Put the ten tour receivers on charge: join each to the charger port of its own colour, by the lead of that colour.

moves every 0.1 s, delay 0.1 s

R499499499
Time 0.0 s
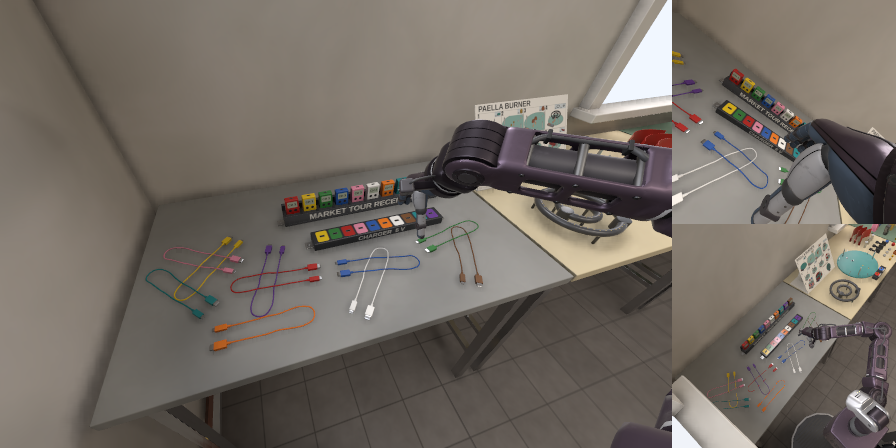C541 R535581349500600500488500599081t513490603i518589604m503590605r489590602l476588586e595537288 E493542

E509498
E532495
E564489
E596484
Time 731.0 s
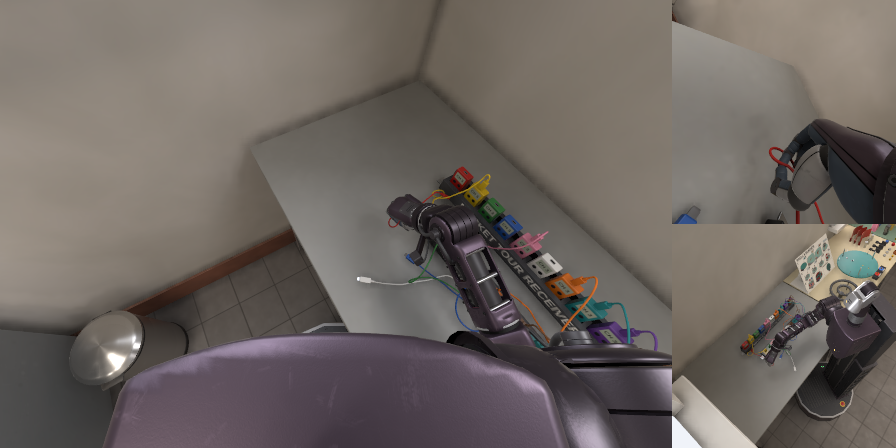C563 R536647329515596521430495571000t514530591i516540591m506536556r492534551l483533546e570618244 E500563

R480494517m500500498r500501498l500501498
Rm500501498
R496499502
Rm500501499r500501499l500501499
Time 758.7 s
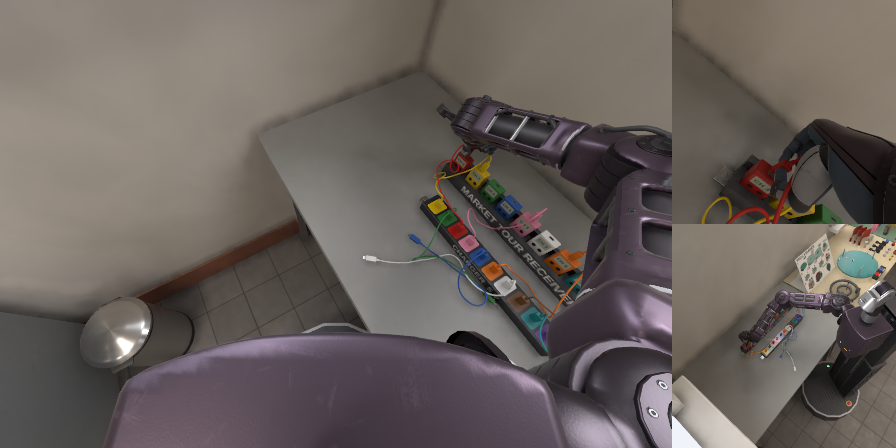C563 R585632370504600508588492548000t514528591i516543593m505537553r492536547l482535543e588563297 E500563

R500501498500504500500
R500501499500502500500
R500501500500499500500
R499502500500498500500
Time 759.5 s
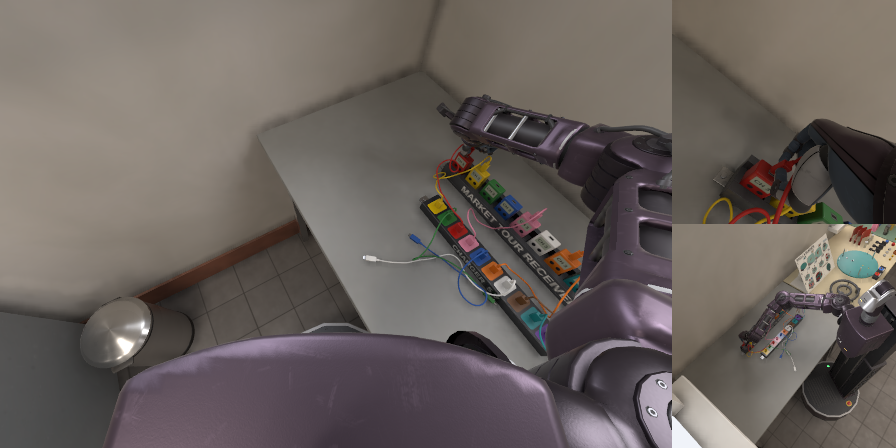C563 R585632370504600508589492545000t514528591i516543593m505537553r492536547l482535543e587564298 E500563

hold
hold
R499502499
R499500499
R499499499
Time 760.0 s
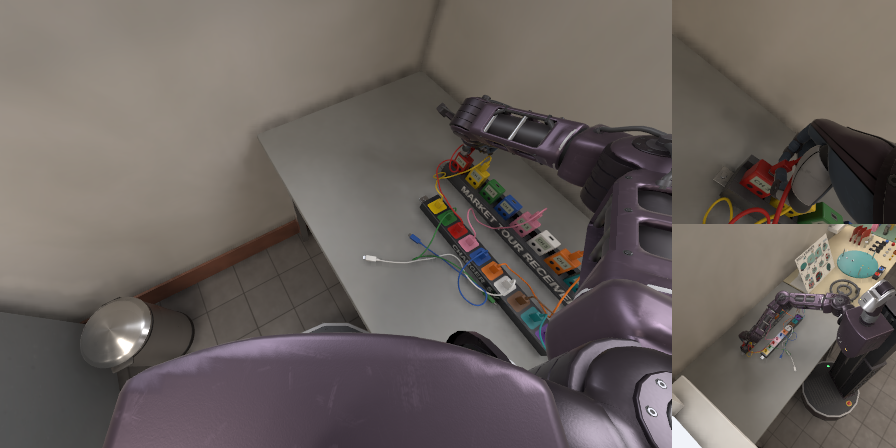C563 R585632370504600508589492545000t514528591i516543593m505537553r492536547l482535543e587564298 E500563

R499497499
hold
R500498499
hold
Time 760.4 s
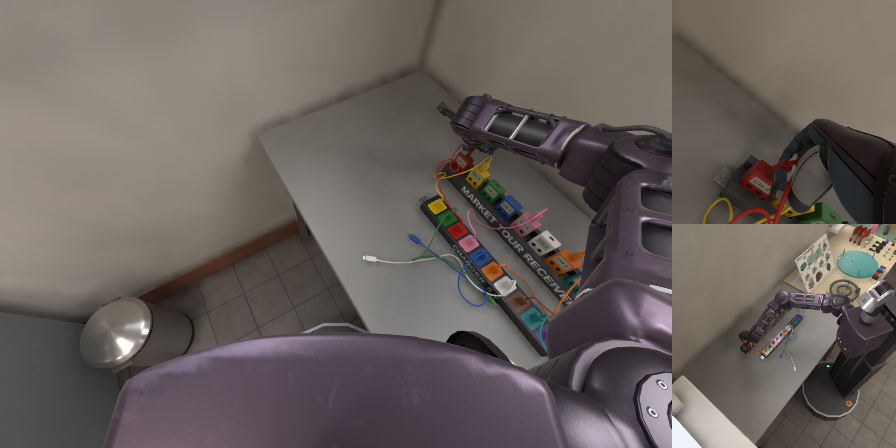C563 R585631370504600508589493545000t514528591i516543593m505537553r492536547l482535543e588563297 E500563

hold
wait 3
R498500499
R498501499500499500500
R498501499500498500500
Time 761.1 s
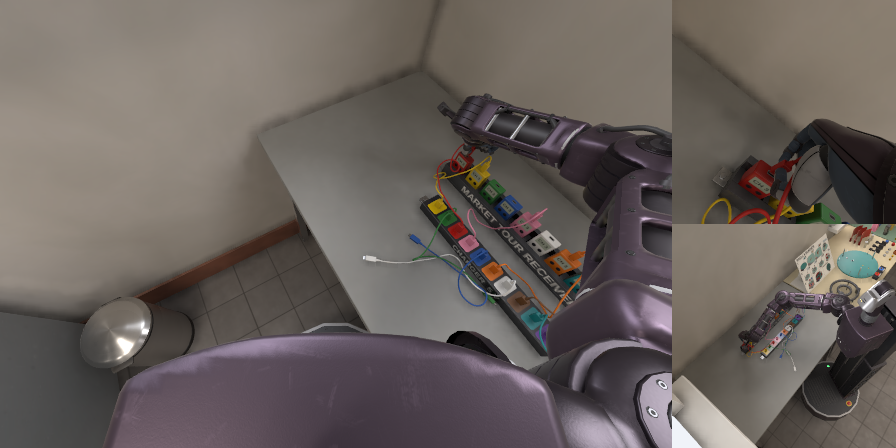C563 R585631370504600508589493545000t514528591i516543593m505537553r492536547l482535543e588563297 E500563

R499501499500497500500e502497499
R499502499500501500500
R499502499500505500500
R499502499500503500500
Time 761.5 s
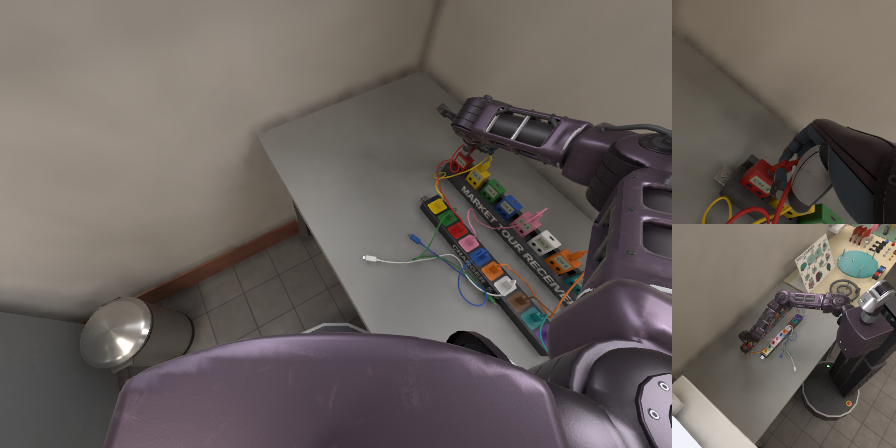C563 R585631370504600508588493547000t514528591i516543593m505537553r492536547l482535543e588563298 E500563

R499502499500498500500
R499503499
R499503500500499500500
R499504500500501500500
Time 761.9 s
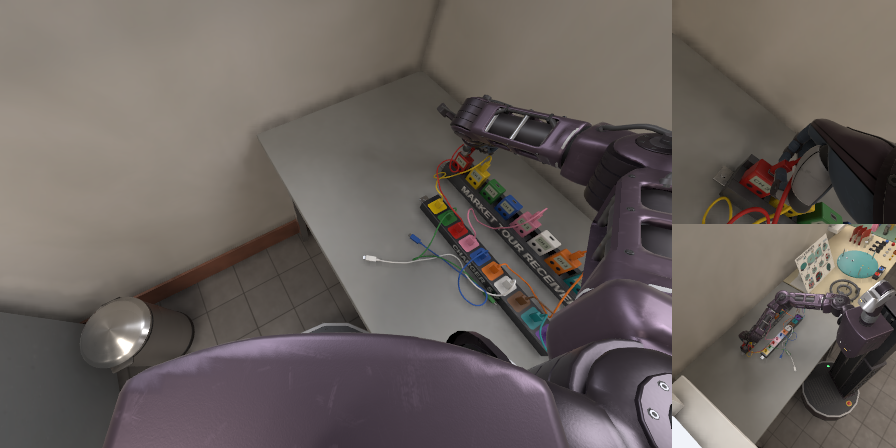C563 R585632370504600508588493546000t514528591i516543593m505537553r492536547l482535543e588563298 E500563

hold
hold
Rt505525483i506478479
Rt506531473i508473468
R498504499t507532472i509473467
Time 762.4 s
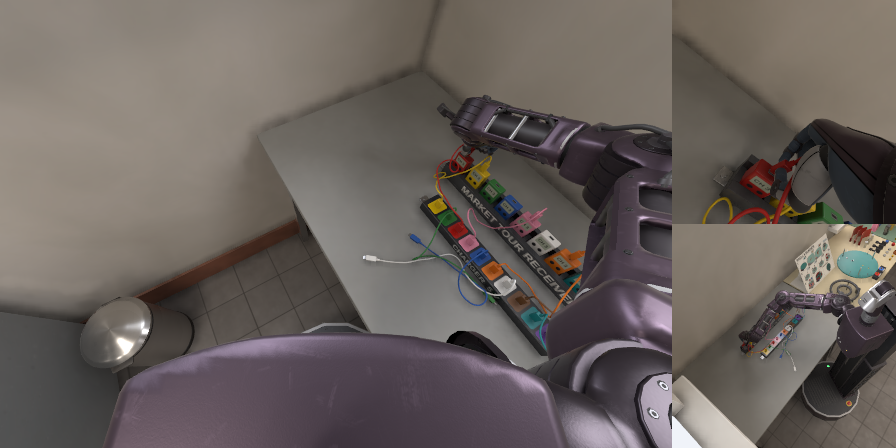C563 R585632370504600508589493545000t514528591i516543593m505537553r492536547l482535543e587563298 E500563

hold
R497504500
R498504500
R498504499
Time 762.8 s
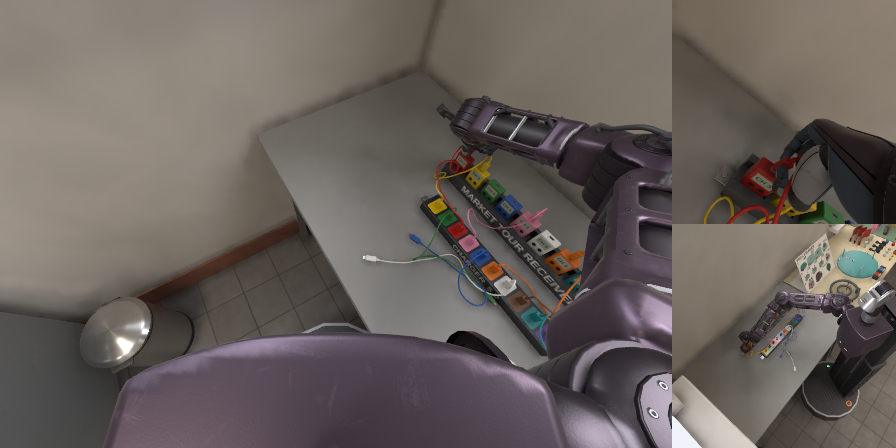C563 R585632370504600508589493545000t514531590i516547592m505537553r492536547l482535543e587563298 E500563

R499504499t506526476i509467465
Rt506524479
Rt505522482i510464464
Rt505520485
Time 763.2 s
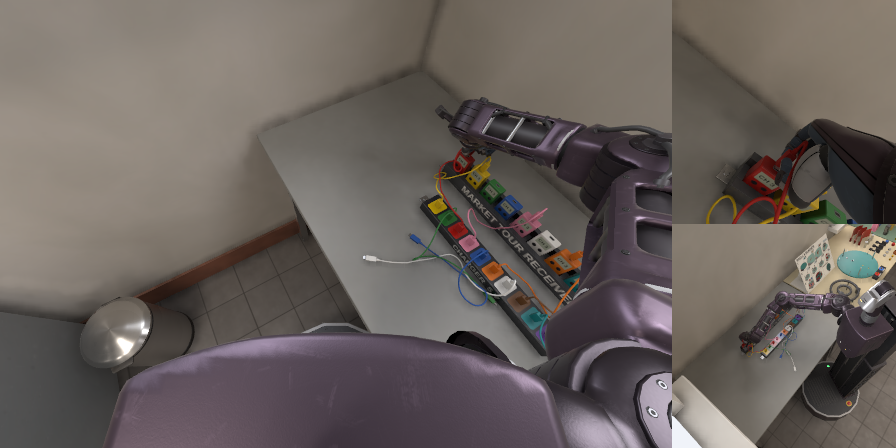C563 R585633370504600508589493546000t515539584i515553593m505538553r492536547l482535543e587564298 E500563

Rt504512497i510464463
Rt501501513i508472467
Rt501501512i509471465
hold
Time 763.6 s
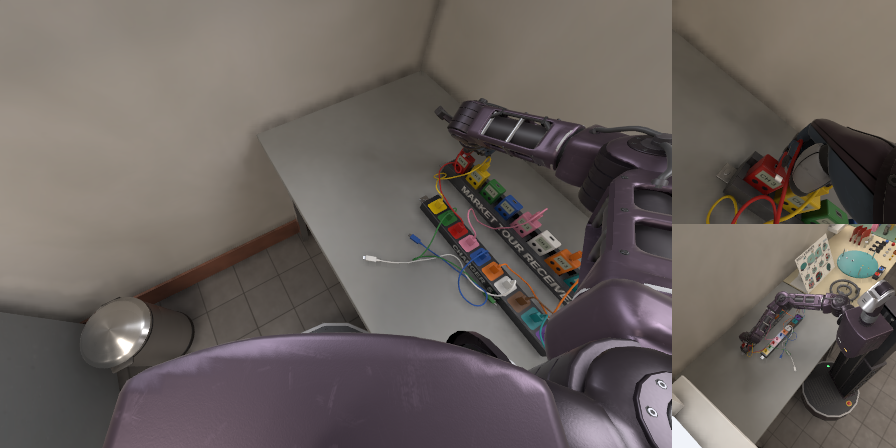C563 R584634370504600508589493546000t518553571i516544593m505538553r492536547l482535543e587564298 E500563

Rt500502508i509471462l499500500
Rt500503506
hold
hold
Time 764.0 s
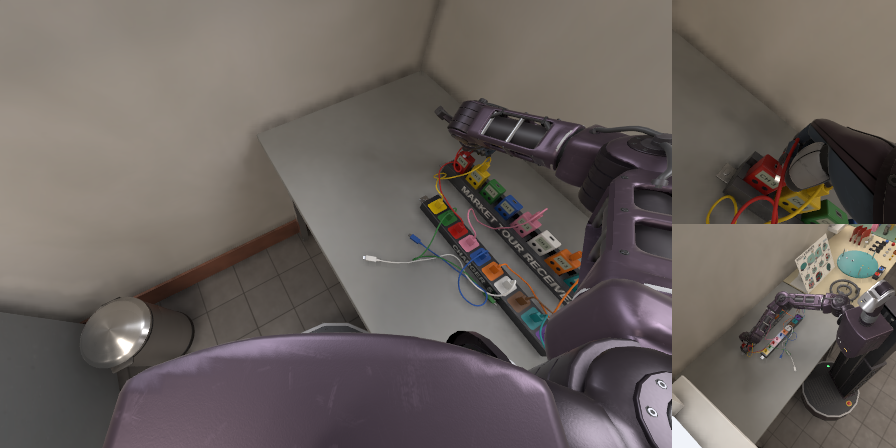C563 R584634370504600508589493546000t520554573i515545594m505538553r492536547l481535543e587564298 E500563

Rt499503505
hold
hold
hold
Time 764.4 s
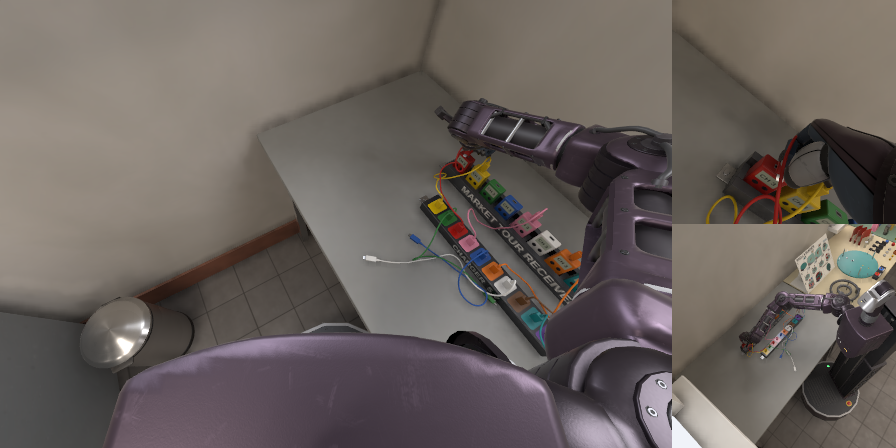C563 R584634370504600508589493546000t522557574i515545594m505537553r492536547l481535543e587564298 E500563

Rt498501503
hold
hold
hold
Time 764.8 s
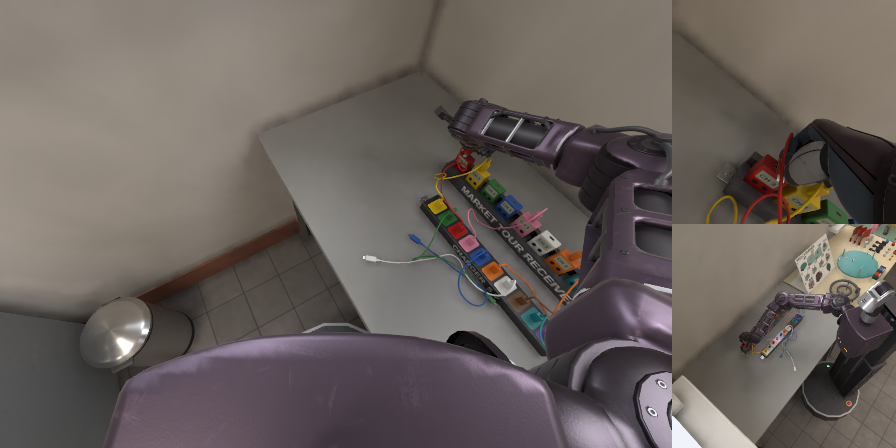C563 R584634370504600508589493546000t523559573i516543594m505537553r492536547l481535543e587564298 E500563

hold
Rt496499507i509473463
hold
hold
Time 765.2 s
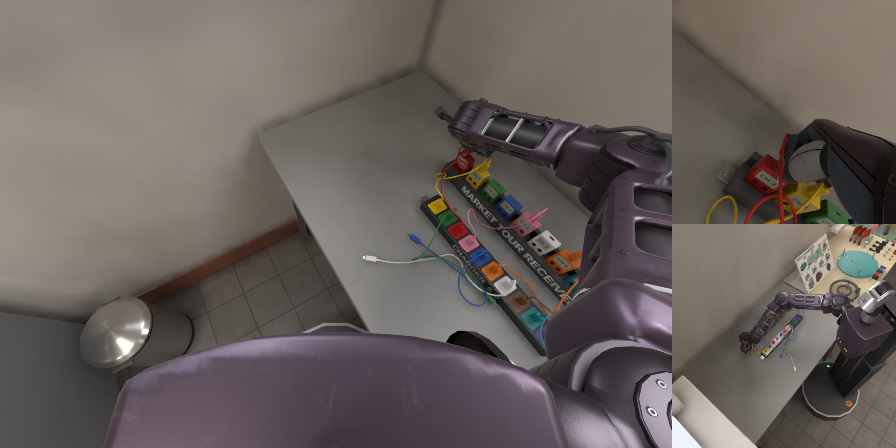C563 R584634370504600508589493546000t525561571i516540593m505537553r492536547l481535543e587564298 E500563

Rt495496509i508476466
Ri507478469
Rt494492513i505486479
Rt494491514i504489483
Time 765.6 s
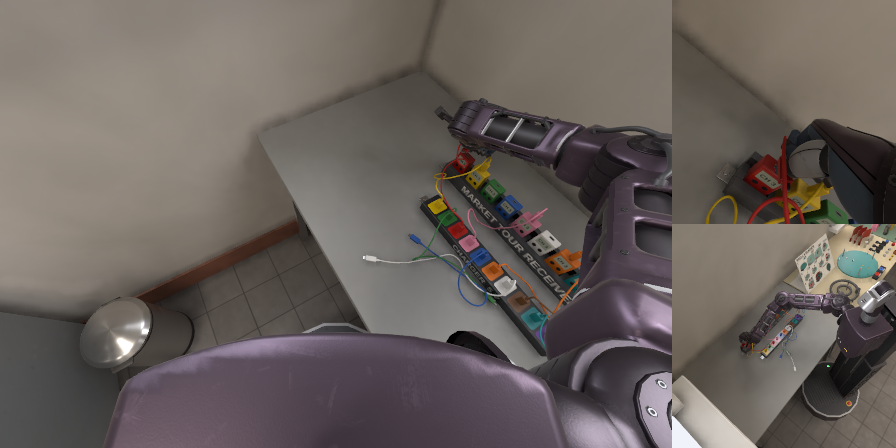C563 R584634370504600508589493546000t526566567i519526584m505537553r492536547l481535543e587564298 E500563

hold
Rt494492512i503489482
hold
hold
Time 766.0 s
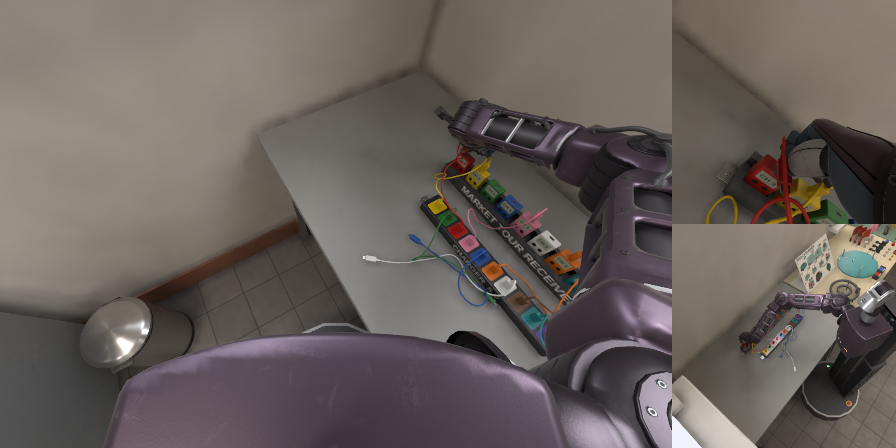C563 R584634370504600508589493546000t526565569i519526585m505537553r492536547l481535543e587564298 E500563

hold
R498488500
R496476501
R490466502e503477502
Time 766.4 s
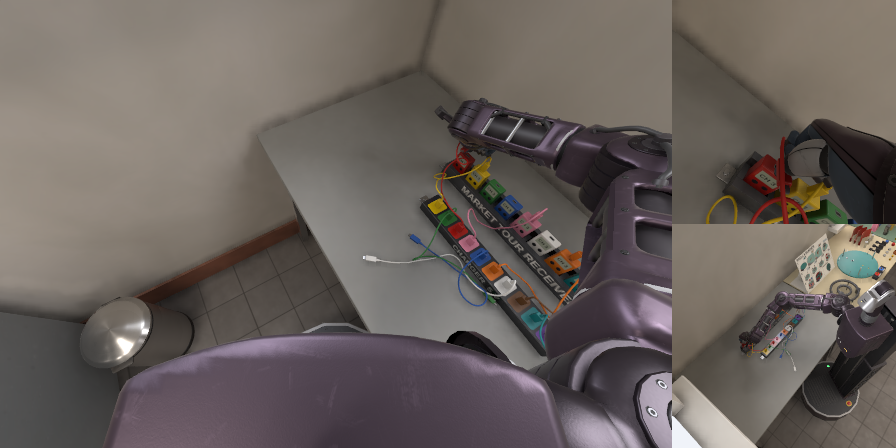C563 R584632370504600508589493546000t526565569i519526585m505537553r492536547l481535543e587563298 E500563

R483465503e497471508
R472471504500497500500e490472513
R464481505500492499500e488478511
R460491505500482498500
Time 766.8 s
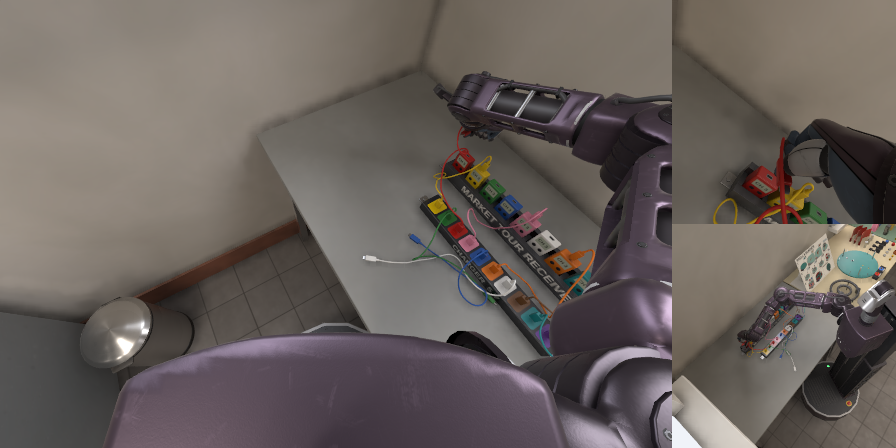C563 R578620371504600508588493547000t526565569i519526585m505537553r492536547l481535543e586554300 E500563

R459497504501473498500
R461501503501467498500
R463502503501465498500
R466503502501464498500e505497496
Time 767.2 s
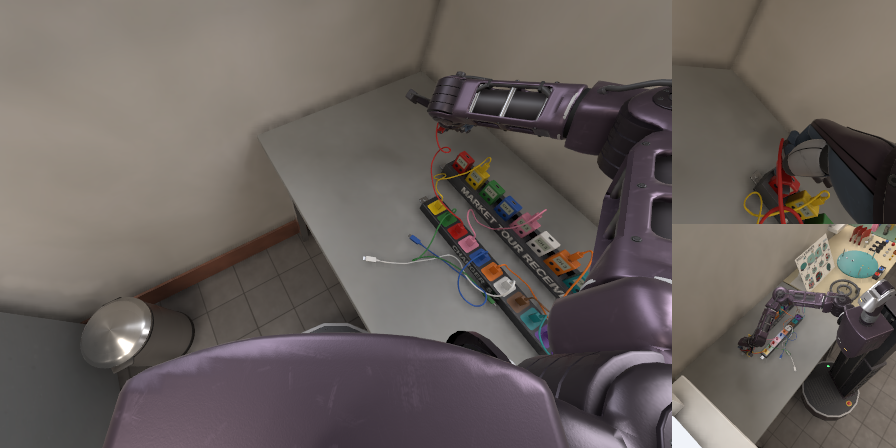C563 R561619374504599511564490576000t526565569i519526585m505537553r492536547l481535543e585552302 E500563

R467504501502464499500
R469506500502464499500
R471508498502464499500
R473509497502464499500
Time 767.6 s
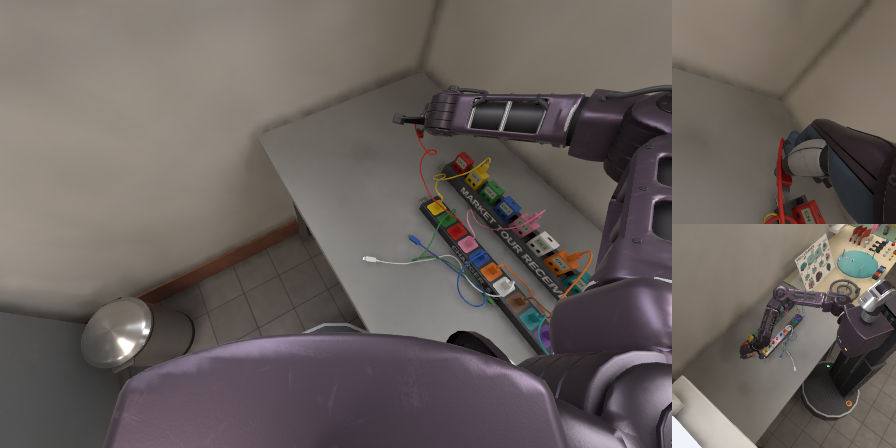C563 R550622374500599513526487596000t526565569i519526585m505537553r492536547l481535543e586552301 E500563

R473510497503464500500e501500499
R473511496503465500500e496498504
R473512495503465500500e491494507
R474513494502465500500e485492511
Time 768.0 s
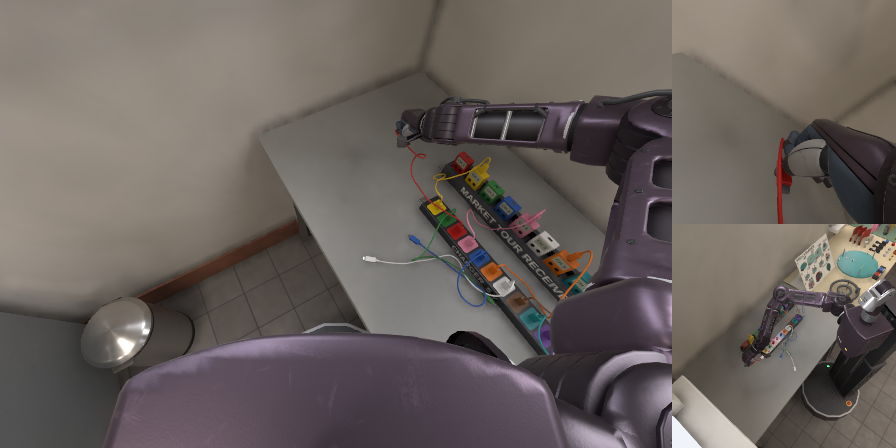C563 R539625374495599515477484596000t526565569i519526585m505537553r492536547l481535543e585552301 E500563

R474514493502464501500
R473517492502464501500
R472516492502465502500
R470518491502464502500
